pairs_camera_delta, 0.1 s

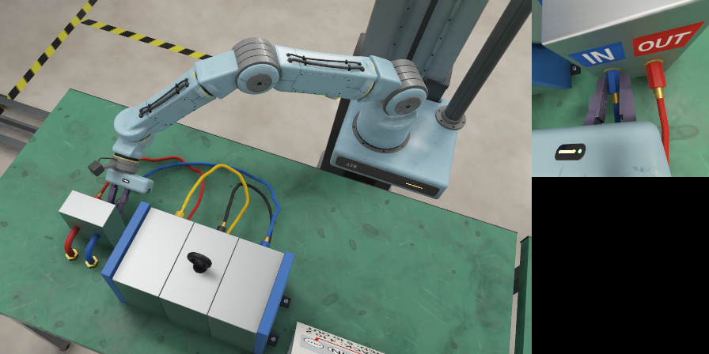R -369 68 1123, -30 95 4, -94 -30 14, 17. Base. Camera 1069, 6 -52 -85

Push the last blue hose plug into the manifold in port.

position x=+0 y=-1 z=+1 rotation rx=-0.1 ry=+0.0 rz=+0.0 grip=+14 | base forward=+0 left=+0 turn_left=+0.0
